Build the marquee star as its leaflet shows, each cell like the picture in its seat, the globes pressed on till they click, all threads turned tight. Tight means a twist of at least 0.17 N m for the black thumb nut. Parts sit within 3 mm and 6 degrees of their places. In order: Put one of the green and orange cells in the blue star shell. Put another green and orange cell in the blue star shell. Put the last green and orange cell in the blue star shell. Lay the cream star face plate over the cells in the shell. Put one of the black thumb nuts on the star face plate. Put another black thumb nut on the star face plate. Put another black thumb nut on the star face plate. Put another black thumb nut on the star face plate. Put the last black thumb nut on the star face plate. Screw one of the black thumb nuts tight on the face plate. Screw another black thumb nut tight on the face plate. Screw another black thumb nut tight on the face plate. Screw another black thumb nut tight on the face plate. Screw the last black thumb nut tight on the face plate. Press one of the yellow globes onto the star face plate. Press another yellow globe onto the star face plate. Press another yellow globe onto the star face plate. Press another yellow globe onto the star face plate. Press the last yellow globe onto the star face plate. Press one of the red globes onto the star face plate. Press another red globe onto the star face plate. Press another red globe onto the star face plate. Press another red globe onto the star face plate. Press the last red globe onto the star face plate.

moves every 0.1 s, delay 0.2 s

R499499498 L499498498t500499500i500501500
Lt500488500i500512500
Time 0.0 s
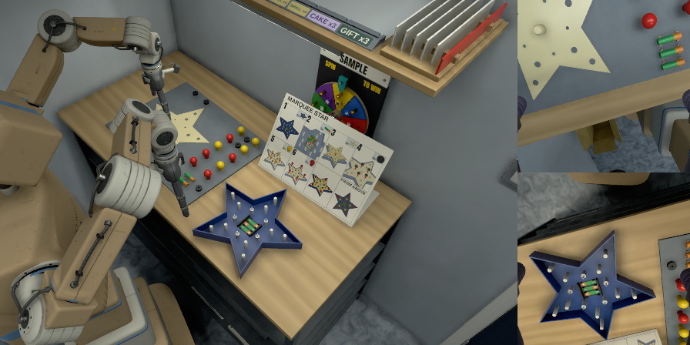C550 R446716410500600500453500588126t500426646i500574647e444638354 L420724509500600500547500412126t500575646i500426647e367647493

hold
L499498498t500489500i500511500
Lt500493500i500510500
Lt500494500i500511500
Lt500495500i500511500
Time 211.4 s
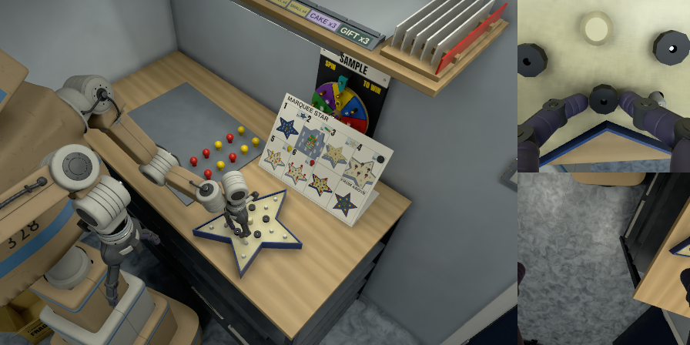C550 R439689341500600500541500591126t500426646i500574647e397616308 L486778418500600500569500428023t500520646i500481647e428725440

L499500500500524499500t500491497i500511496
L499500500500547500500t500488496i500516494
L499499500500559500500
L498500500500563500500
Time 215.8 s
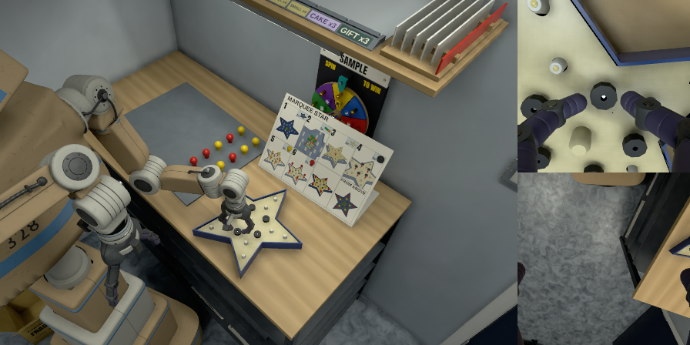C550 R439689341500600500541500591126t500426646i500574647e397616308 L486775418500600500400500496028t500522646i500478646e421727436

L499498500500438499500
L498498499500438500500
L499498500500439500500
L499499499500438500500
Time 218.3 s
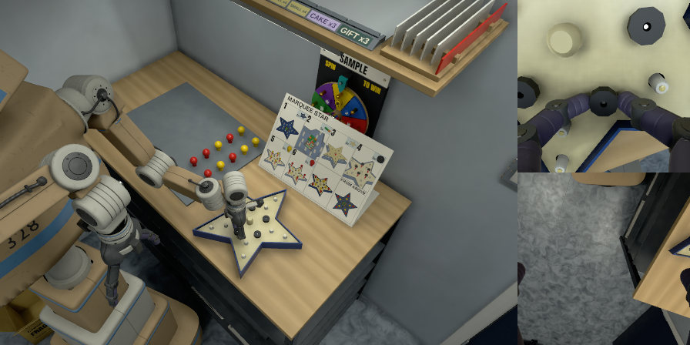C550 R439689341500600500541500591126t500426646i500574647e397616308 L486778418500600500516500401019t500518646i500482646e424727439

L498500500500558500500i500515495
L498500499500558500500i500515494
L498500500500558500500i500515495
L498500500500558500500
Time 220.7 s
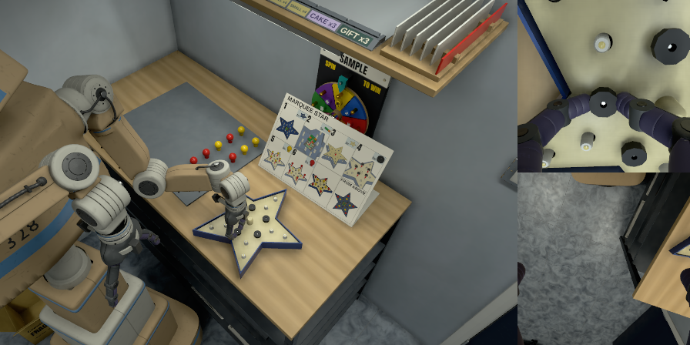C550 R439688341500600500541500591126t500426646i500574647e397616308 L486778418501600500569500573017t500516645i500484645e425725429

L498501500500527501500
L498501500500516501500
hold
hold
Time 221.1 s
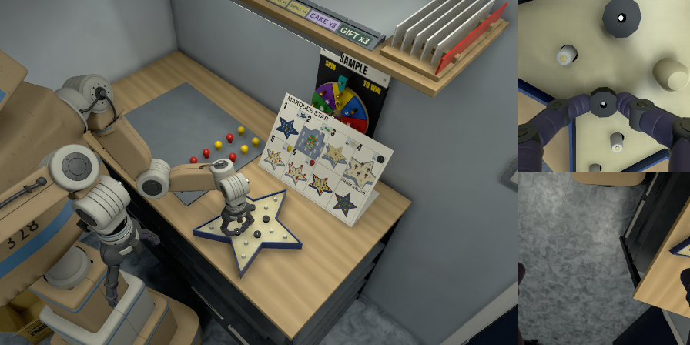C550 R439689341500600500541500591126t500426646i500574647e397616308 L486779418500600500595500532017t500517645i500484645e427724428

L498500500500502500500t500475487i500537479
Lt500491497i500514495
L498499500t500501500i500499500
Lt500503500i500498500
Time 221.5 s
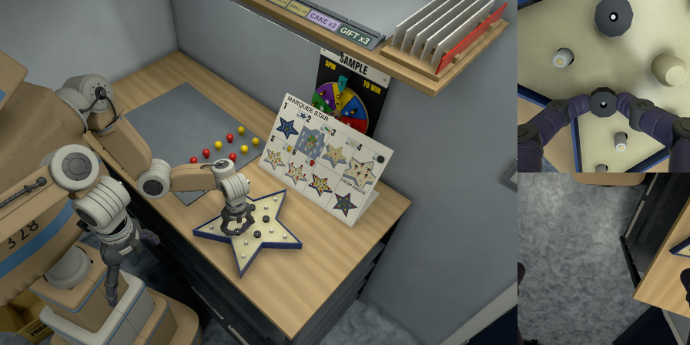C550 R439689341500600500541500591126t500426646i500574647e397616308 L486778418501600500595499531017t500517645i500483645e427724428

L498499500
hold
hold
hold
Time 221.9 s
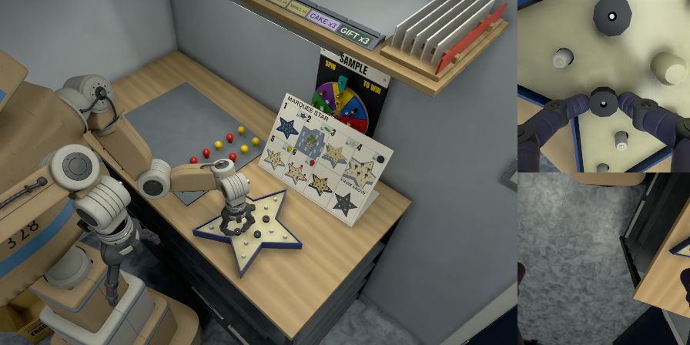C550 R439689341500600500541500591126t500426646i500574647e397616308 L486778418500600500596500530022t500520645i500481645e427723428

L498495500500494500500
L498491500500486500500i500499501
L498489501500472500500t500499500
L498489502500459500500
L498491504500450500500t500501500i500499500
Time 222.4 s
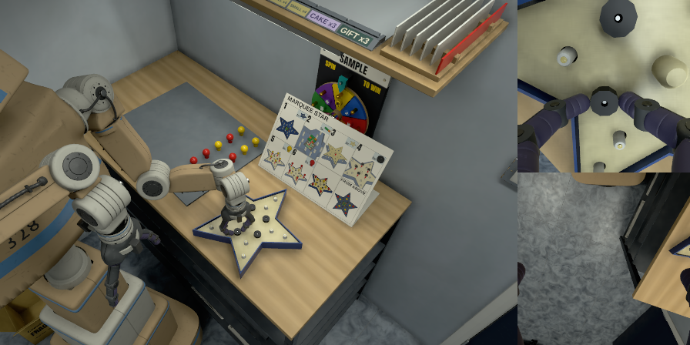C550 R439689341500600500541500591126t500426646i500574647e396616308 L486777418500600500591500542024t500520645i500480646e426724426

L498493505500445499500t500502501i500498500
L498494506500443499500
L498495505500441500500t500502501
L498495505500442500500
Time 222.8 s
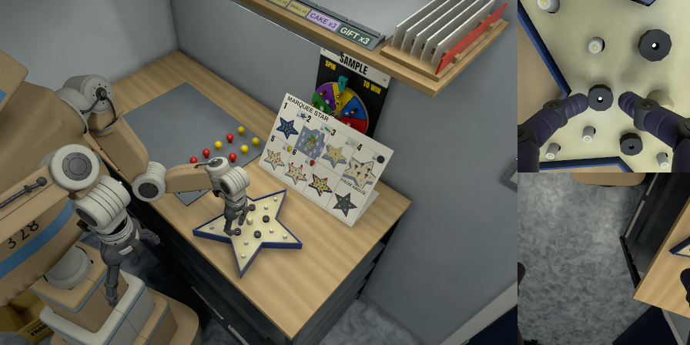C550 R439688341500600500541500591126t500426646i500574647e397616308 L486774420500600500540500592026t500521645i500479646e422726428

L497496505500441500500
L497496505500441500500
L497497505500441500500
L498497505500442499500
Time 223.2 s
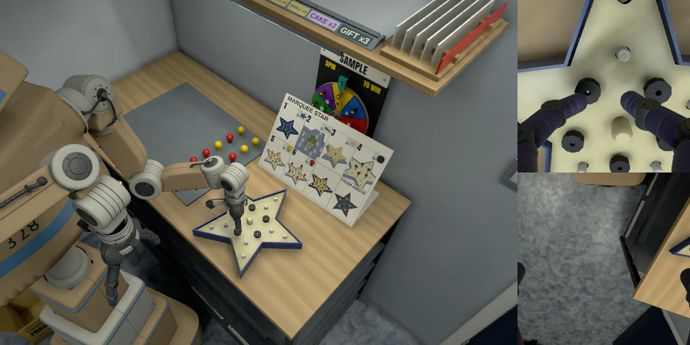C550 R439689341500600500541500591126t500426646i500574647e397616308 L485773422500600500459500591028t500522646i500478646e420727431

L498498505500442499500
L498498505500442500500
L498498506500441500500
L498498505500441500500
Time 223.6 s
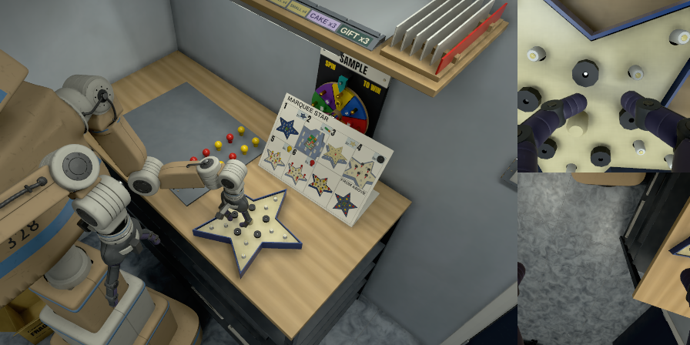C550 R439688341500600500541500591126t500426646i500574647e397616308 L485772424500600500402500522028t500522646i500478646e419728436

L498498505500441500500
L497498505500441500500
L497498505500442499500
L498499505500441499500
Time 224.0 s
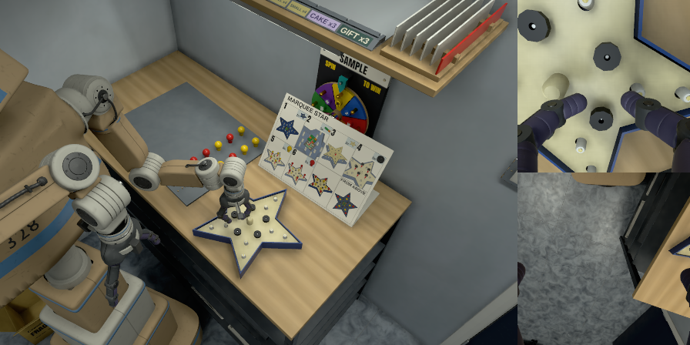C550 R439688341500600500541500591126t500426646i500574647e397616308 L485772427500600500413500451028t500522646i500478646e420728440

L498499505500442499500
L498499505500441500500
L498499505500441500500
L498500505500442500500
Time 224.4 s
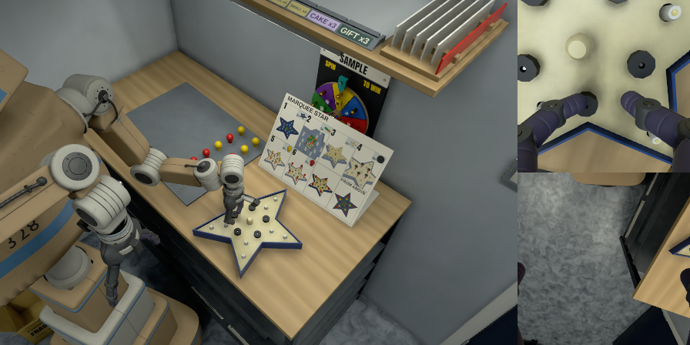C550 R439688341500600500541500591126t500426646i500574647e397616308 L484772429500600500477500403028t500522646i500478646e420728445

L498500506500441500500
L497501506500441500500
L497501506500443500500
L497503506500446500500
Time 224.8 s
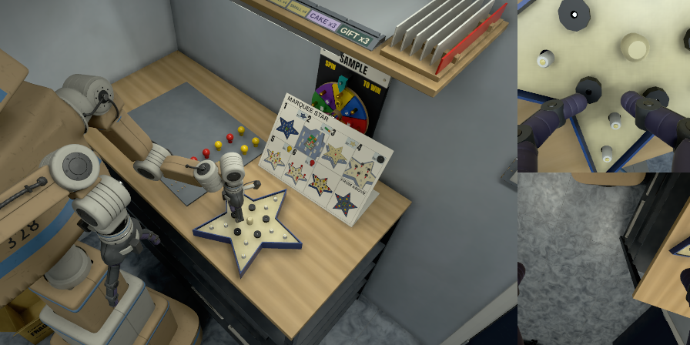C550 R439689341500600500541500591126t500426646i500574647e397616308 L484773431500600500557500418028t500522646i500478646e422727449

L498503505500451500500
L498503503500462500500
L498502501501473500500
L499501500501487500500
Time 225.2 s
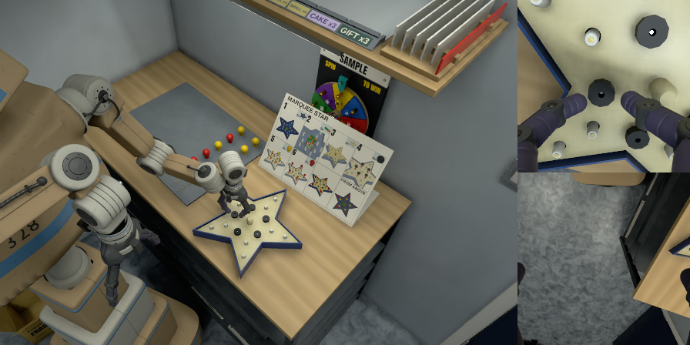C550 R439688341500600500541500591126t500426646i500574647e397616308 L483775434500600500597500477028t500522646i500478646e424726451

L499499500
hold
hold
L497501499
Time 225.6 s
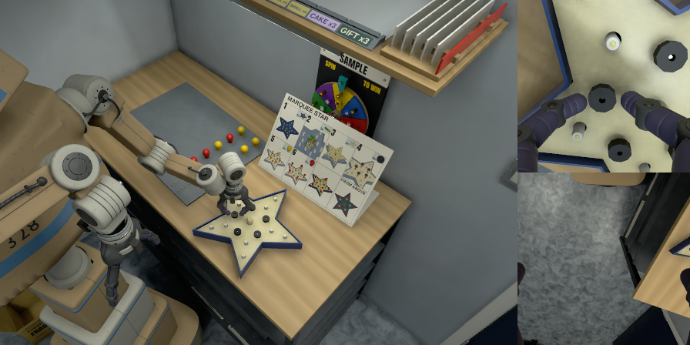C550 R439689341500600500541500591126t500426646i500574647e397616308 L484776434500600500600500494028t500522646i500478646e424726452

L497504499t500495500i500504500
L497504499
Lt500495500
L498500500t500501500i500504500
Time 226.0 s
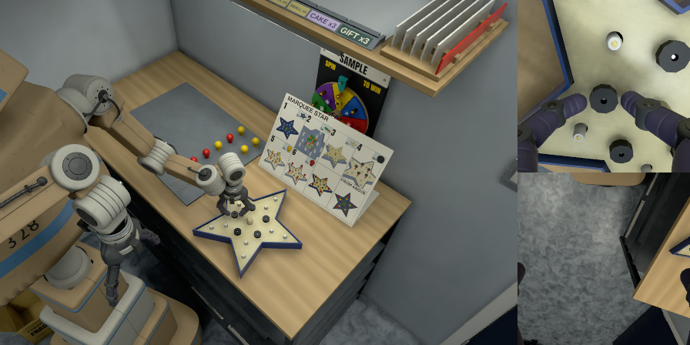C550 R439688341500600500541500591126t500426646i500574647e397616308 L483777434500600500600500494024t500520646i500480646e424726451

L498500500500504500500t500497499i500503499
L498500500500525500500t500492497i500509497
L499499499500547500500t500487496i500514495
L498499499500559500500t500488496i500514495
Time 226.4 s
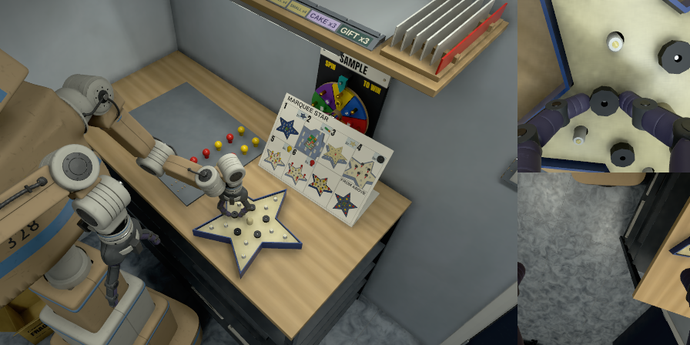C550 R439689341500600500541500591126t500426646i500574647e397616308 L483778434500600500599500489021t500520646i500482646e423727450

L498499499500563500500i500514495
L498499499500564500500
L498499499500563500500
L498499499500564500500
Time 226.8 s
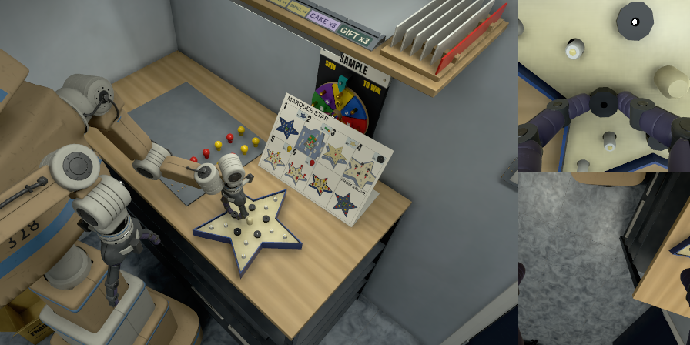C550 R439689341500600500541500591126t500426646i500574647e397616308 L483778434500600500559500420018t500518646i500483646e419728447

L498499499500564500500
L498499499500564500500
L498499500500564500500
L498499500500563500500
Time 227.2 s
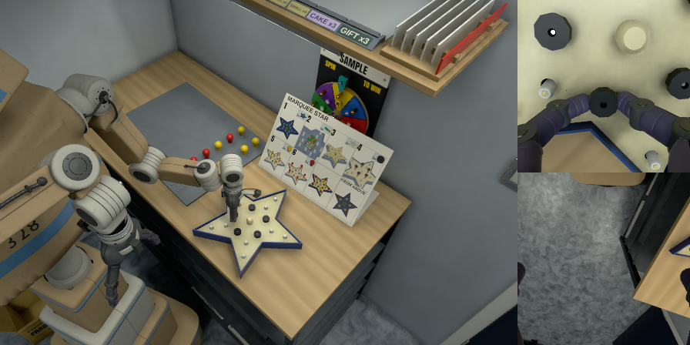C550 R439688341500600500541500591126t500426646i500574647e397616308 L483778434500600500464500407018t500517646i500483646e417729444

L498499500500563500500
L498499500500563500500
L498499500500564500500
L498499500500564500500
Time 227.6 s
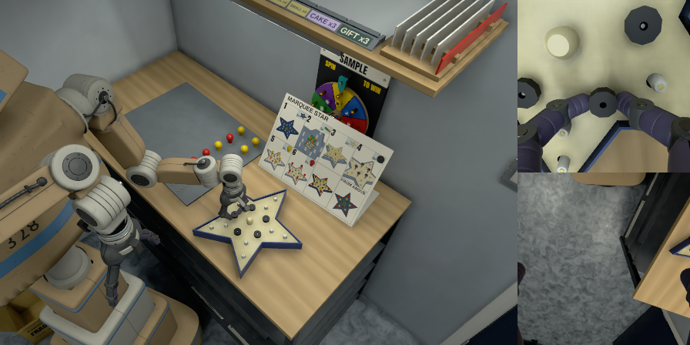C550 R439689341500600500541500591126t500426646i500574647e397616308 L483778434500600500405500469018t500517646i500483646e416730441

L499499499500562500500e505497488
L499499499500562500500
L499499499501563500500
L499499500501563500500
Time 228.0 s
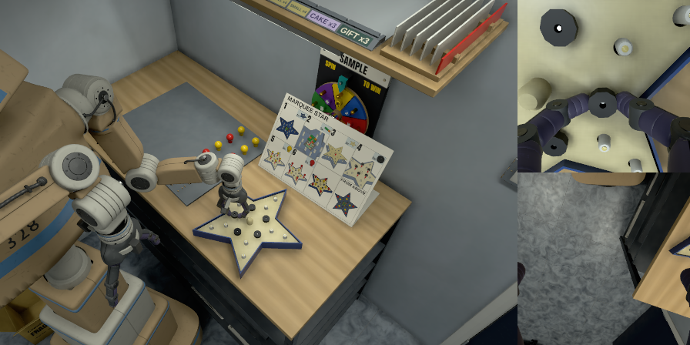C550 R439688341500600500541500591126t500426646i500574647e397616308 L483778434500600500416501555018t500517646i500483646e416729436

L499499499500562500500
L499499499500562501500
L499499499500564500500
L498499499500563500500
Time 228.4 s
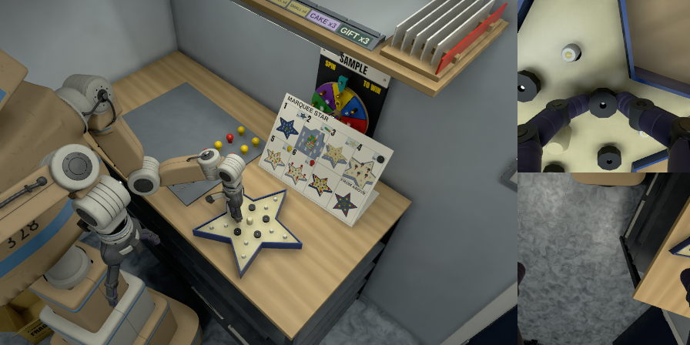C550 R439689341500600500541500591126t500426646i500574647e397616308 L483778434500600500479500598018t500517646i500483646e419728433

L498499499501559500500t500492497i500511496
L498498499501538500500t500497499i500504499
L498497499t500501500i500499500
L499495499500498500500t500503500i500496500
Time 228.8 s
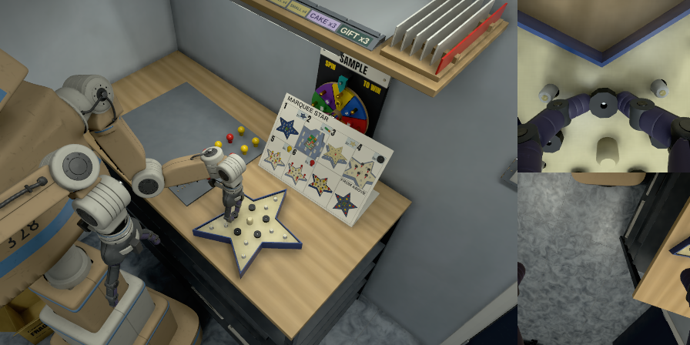C550 R439689341500600500541500591126t500426646i500574647e397616308 L483778434500600500559499581018t500518646i500483646e421726431

L499493500500488500500
L499491500500468500500
L498490499500449500500t500501500
L499493499500440499500t500501500
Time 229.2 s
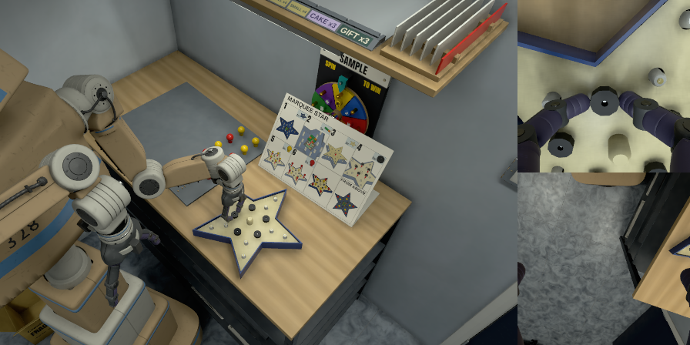C550 R439688341500600500541500591126t500426646i500574647e397616308 L483776434500600500546500589025t500521646i500480646e421726430

L499496500500439499500t500501500i500499501
L499498500500439500500t500501500
L498498500500438500500
L498498500500439499500
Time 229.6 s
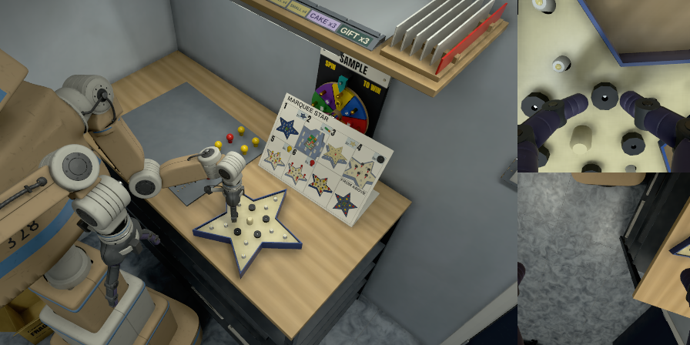C550 R439688341500600500541500591126t500426646i500574647e397616308 L483775434500600500473500596027t500522646i500479646e418728433

L498499500500438499500e498502507
L499498499499439499500
L499498499499439500500
L499498500500438500500
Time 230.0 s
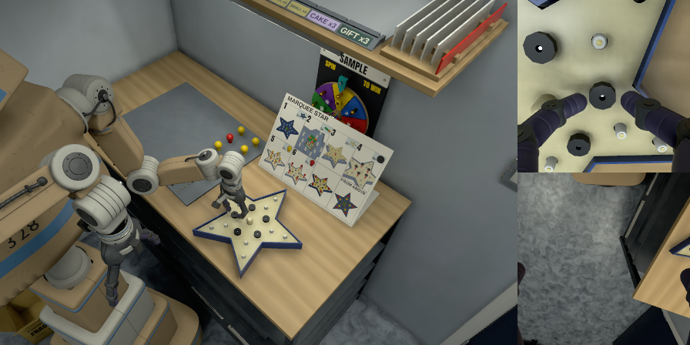C550 R439689341500600500541500591126t500426646i500574647e397616308 L483775434500600501409500542028t500522646i500478647e417729436

L499499500500437500500
L499499500500439499500
L498498500500439499500
L498498500500438500500
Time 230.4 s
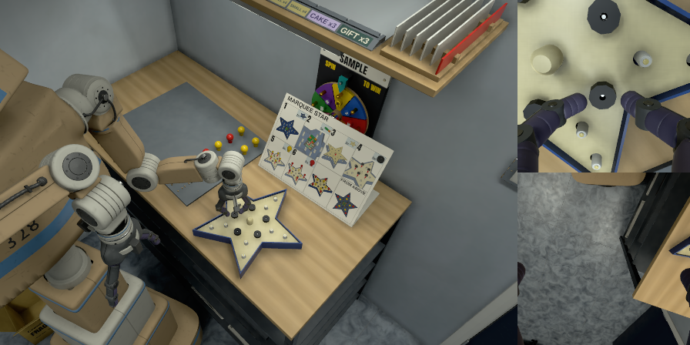C550 R439688341500600500541500591126t500426646i500574647e397616308 L483775434500600500415500447028t500522646i500478647e416729440

L498498499500439500500
L499499499500438500500
L499499499500437499500
L499498500500438499500
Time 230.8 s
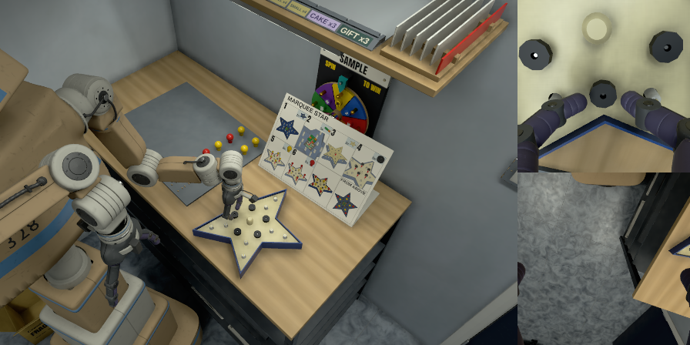C550 R439689341500600500541500591126t500426646i500574647e397616308 L483775434500600500486500401028t500522646i500478647e417729444

L498498500500439500500
L498498499500438500500
L499498499500439500500
L499500499500439500500
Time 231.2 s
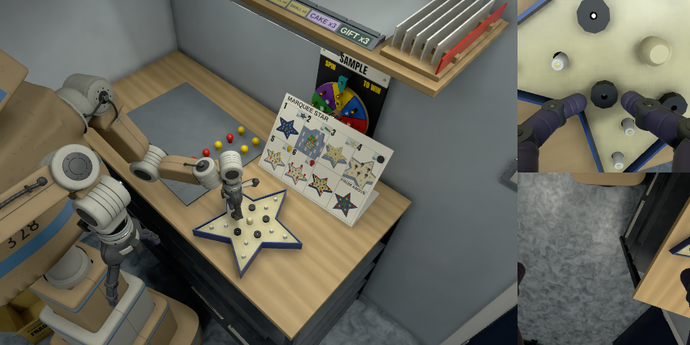C550 R439688341500600500541500591126t500426646i500574647e397616308 L483775434500600500559500420028t500522646i500478647e419728448

L499502500500441500500
L499501500500462500500
hold
L498498499500498500500
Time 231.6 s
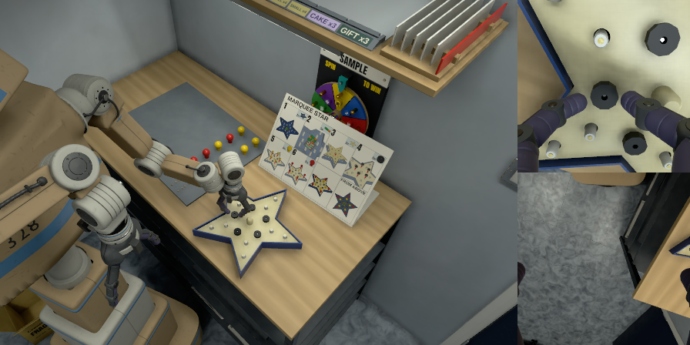C550 R439689341500600500541500591126t500426646i500574647e397616308 L483776434500600500600500492028t500522646i500478647e422727451

hold
hold
L499501500
L499504500t500495500i500505500
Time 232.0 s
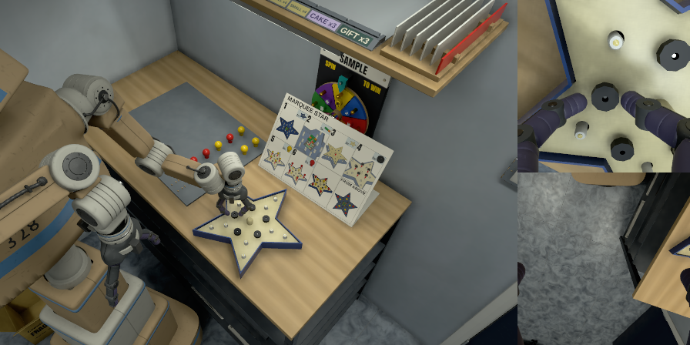C550 R439688341500600500541500591126t500426646i500574647e397616308 L483776434500600500600500494028t500522646i500478647e422727451

L499503499
L499501499t500495500i500505500
Lt500501500i500506500
L498500500500504500500t500497499i500505498
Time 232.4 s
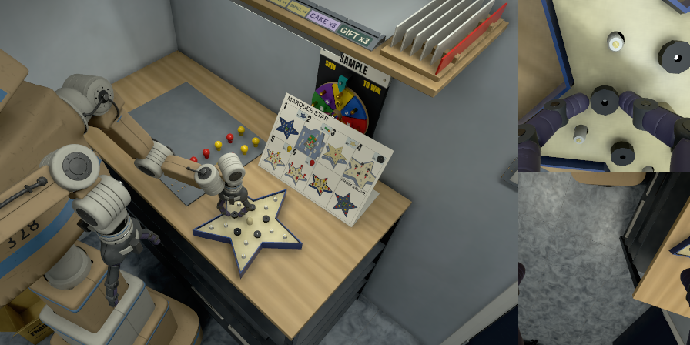C550 R439689341500600500541500591126t500426646i500574647e397616308 L483777434500600500600500494021t500519646i500482647e422727449

L498500500500524500500t500493497i500510496
L499500499500547500500t500488496i500515494
L499500499500560500500t500488496i500515494
L499500500500563499500
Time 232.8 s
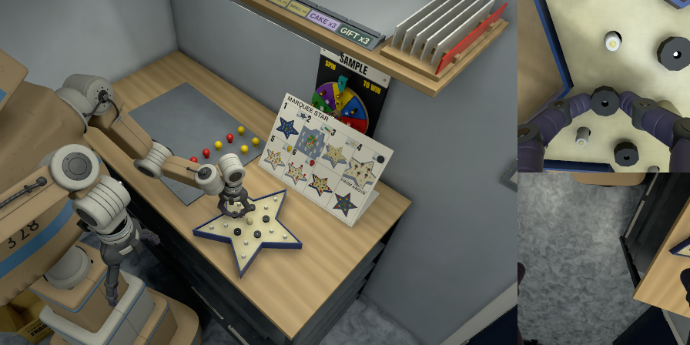C550 R439688341500600500541500591126t500426646i500574647e397616308 L483778434500600500596500473019t500519646i500483646e421728448

L498500500500563499500i500516494
L498499499500564500500
L499499499500563500500
L499499499500563500500
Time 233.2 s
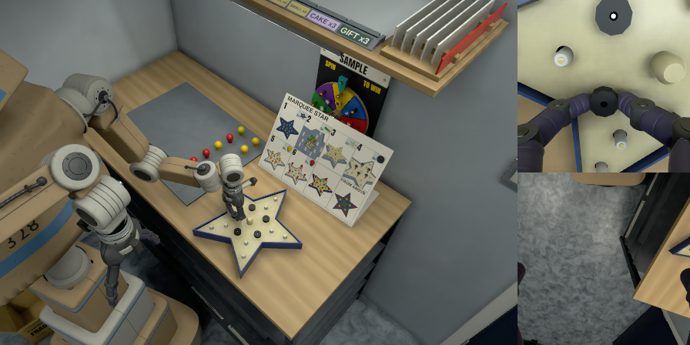C550 R439689341500600500541500591126t500426646i500574647e397616308 L483778434500600500529500404018t500518646i500483646e418729445

L498499499500563500500
L498500499500562500500
L499500499500563500500
L499499499500563500500
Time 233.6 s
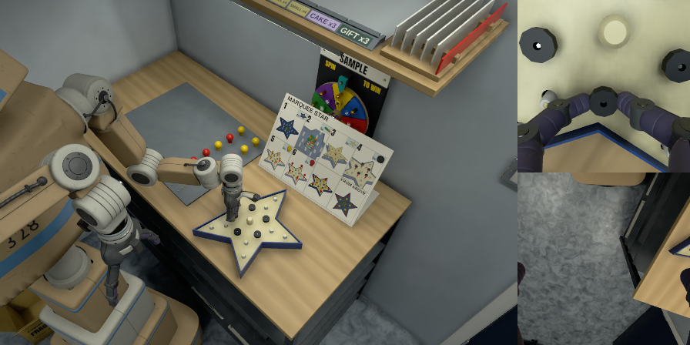C550 R439689341500600500541500591126t500426646i500574647e397616308 L483778434500600500453500412018t500518646i500483646e416729442

L498499499500563500500e502499487
L498499499500563500500
L498500499500562500500
L498500499500562500500
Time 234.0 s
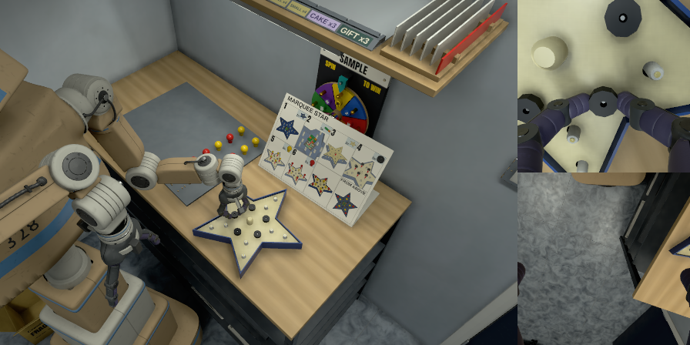C550 R439689341500600500541500591126t500426646i500574647e397616308 L483778434500600500402501481018t500517646i500483646e416729438

L498499499500563501500
L498499499501563501500
L498500499501564501500
L498499499500564500500
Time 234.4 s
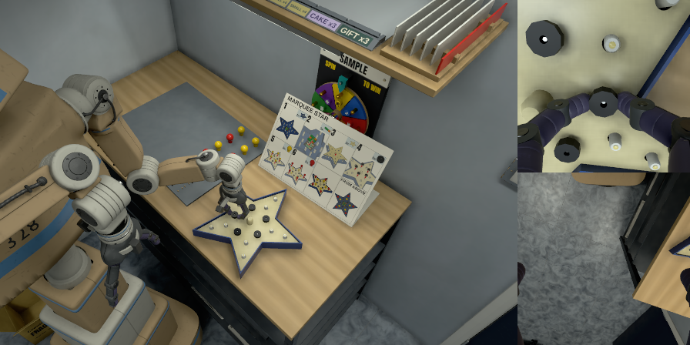C550 R439689341500600500541500591126t500426646i500574647e397616308 L483778434500600500423500563018t500517646i500483646e418728434

L498499499500562500500
L498499499500563500500
L498499500501563501500
L498499500501559501500t500492497i500512496
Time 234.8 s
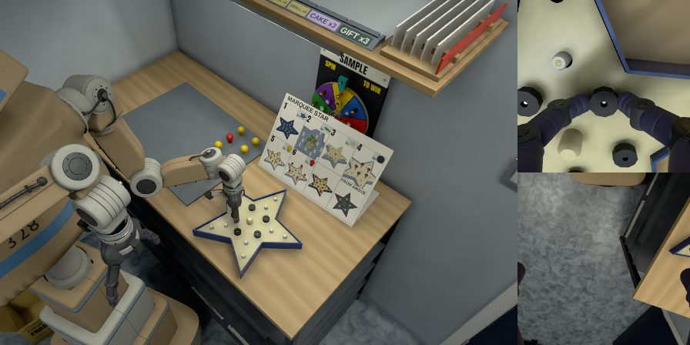C550 R439688341500600500541500591126t500426646i500574647e397616308 L483778434501600500501500600018t500518646i500483646e421727431

L498499500500538500500t500497499i500504499
L498498500500514500500t500501500i500499500
L498496500500498500500t500503500i500497500
L499494500500487500500t500503500i500496500
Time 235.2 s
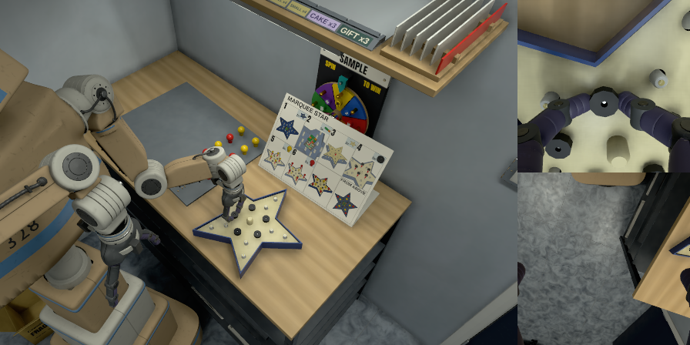C550 R439689341500600500541500591126t500426646i500574647e397616308 L483778434501600500564500577020t500519646i500483646e423726429

L499491500500468500500
L499489499500450500500
L498492499500441500500i500498500
L498496500500439500500
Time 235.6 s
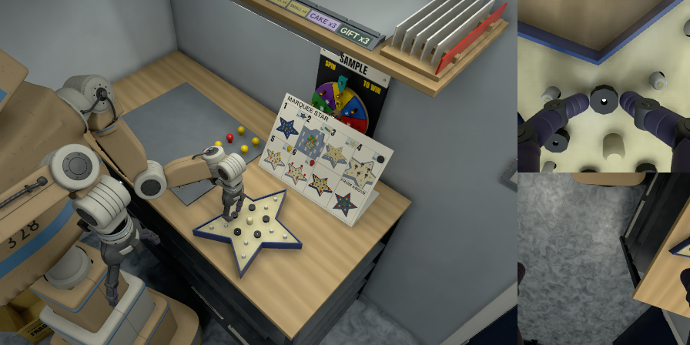C550 R439688341500600500541500591126t500426646i500574647e397616308 L483776434500600500537500593026t500522646i500479646e422726429

L499498500500439500500t500501500
L499499500500438500500
L499498500500439499500
L498498500500439499500
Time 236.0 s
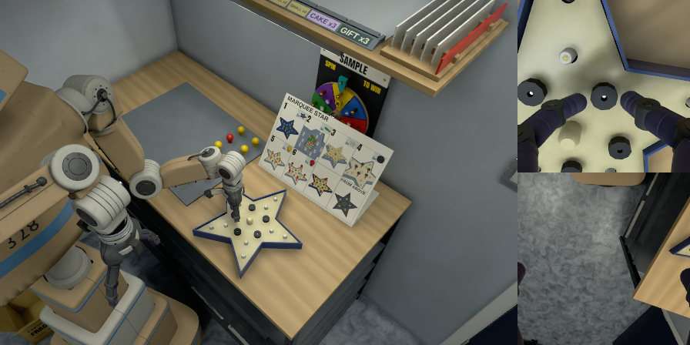C550 R439688341500600500541500591126t500426646i500574647e397616308 L483775434500600500453500588028t500522646i500478647e419728432

L498498500500438500500
L499498500500437500500
L499499499500438499500
L499499499500439499500
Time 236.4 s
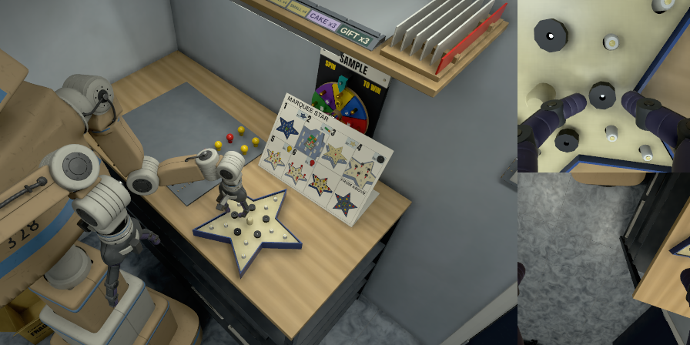C550 R439688341500600500541500591126t500426646i500574647e397616308 L483775434500600500402500521029t500523646i500478647e417729437

L499498499500439499500e501500506
L498498500500437500500
L498498500499438500500
L499499500500439499500
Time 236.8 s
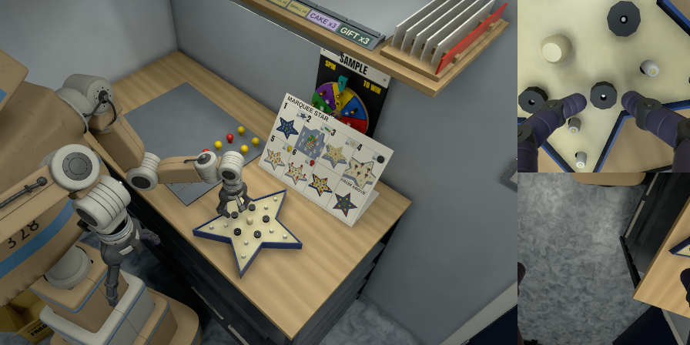C550 R439688341500600500541500591126t500426646i500574647e397616308 L483775434500600500429500430029t500523646i500478647e416729440

L499498499500438499500
L498498499500439500500
L498498499500438500500
L499499500500438500500
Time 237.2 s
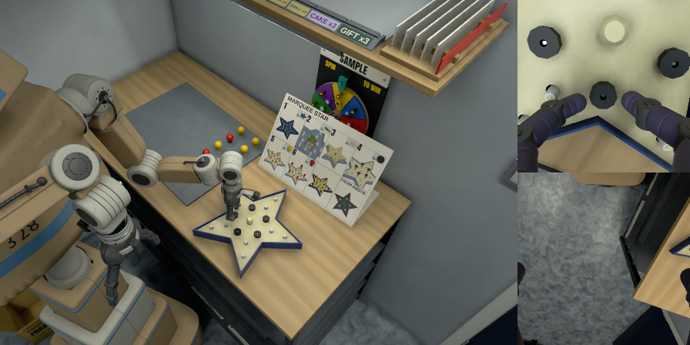C550 R439688341500600500541500591126t500426646i500574647e397616308 L483775434500600500508500400029t500523646i500478647e417729444

L499498500500439499500
L499498500500438500500
L499500499500439500500
L499502499500442500500
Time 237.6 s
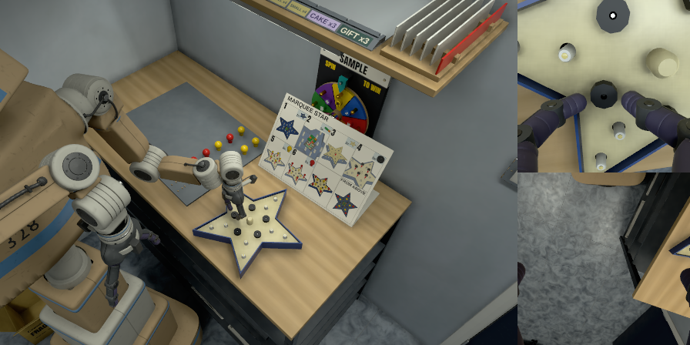C550 R439689341500600500541500591126t500426646i500574647e397616308 L483775434500600500575500434029t500523646i500478647e419728448

L498501500500462500500
L498499500500484500500
hold
hold
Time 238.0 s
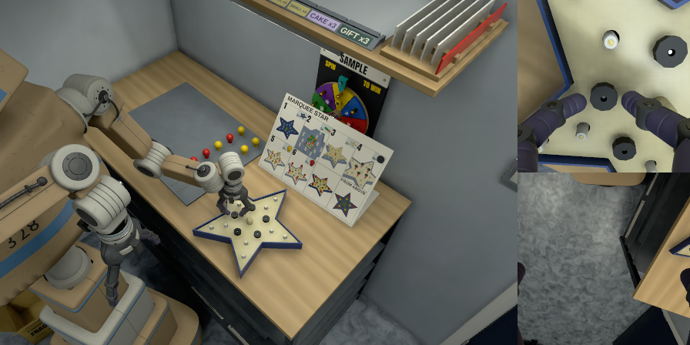C550 R439689341500600500541500591126t500426646i500574647e397616308 L483776434500600500600500494029t500523646i500478647e421727450

L499502499
L499505499t500495500i500505500
L499504499
Lt500495500
